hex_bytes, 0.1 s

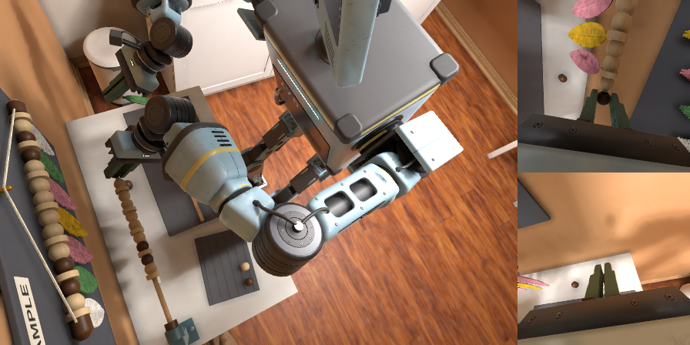R -229 706 455, -69 63 -36, -45 1 89, 5. L -183 700 257, -57 77 -28, -70 -64 -33, 23. Base. Camera 919, 17 92 36, 98 -19 0

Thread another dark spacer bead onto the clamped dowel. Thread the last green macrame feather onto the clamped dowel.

800800800800800800FFF8187FF7FF800800800FFF800800800
